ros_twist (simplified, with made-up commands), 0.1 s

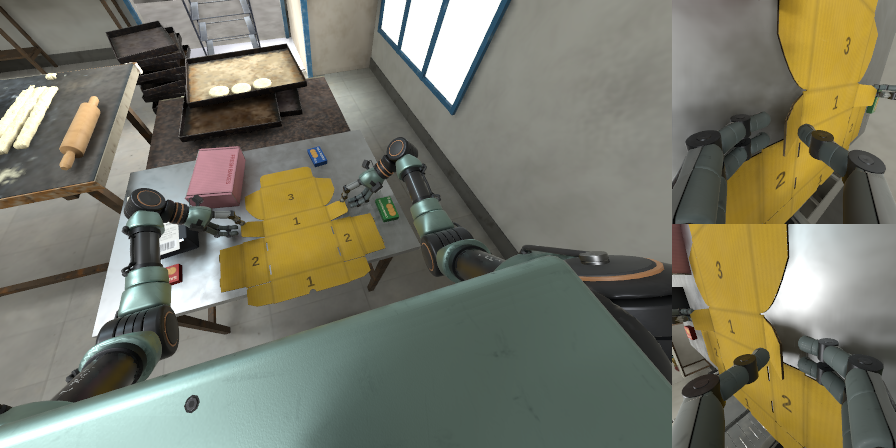R 555 -190 43, 0 67 -74, 0 -74 -67, 28, tips 0 -23 145, 12 22 147, -12 21 146. L 556 191 43, -1 -67 -74, 0 -74 67, 27, tips 0 22 145, 12 -22 147, -12 -22 147. Base. Camera 119 -19 676, 49 -14 -86, -28 -96 0

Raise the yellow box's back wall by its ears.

right_twist: {linear: {x: 0.011, y: 0.075, z: -0.037}, angular: {x: 0.18, y: 0.00, z: 0.00}}
right_gripper: {position: 0.024}
right_thumb: {thumb_x: 0.000, thumb_y: -0.049, thumb_z: 0.021}
right_index: {index_x: 0.000, index_y: 0.038, index_z: 0.020}
right_middle: {middle_x: 0.000, middle_y: 0.049, middle_z: 0.020}
left_twist: {linear: {x: 0.014, y: -0.074, z: -0.032}, angular: {x: -0.17, y: 0.05, z: 0.00}}
left_gripper: {position: 0.024}
left_thumb: {thumb_x: 0.000, thumb_y: -0.022, thumb_z: -0.012}
left_index: {index_x: 0.000, index_y: 0.025, index_z: -0.012}
left_middle: {middle_x: 0.000, middle_y: 0.023, middle_z: -0.014}
cmd_vel: {linear: {x: 0.000, y: 0.000}, angular: {z: 0.00}}
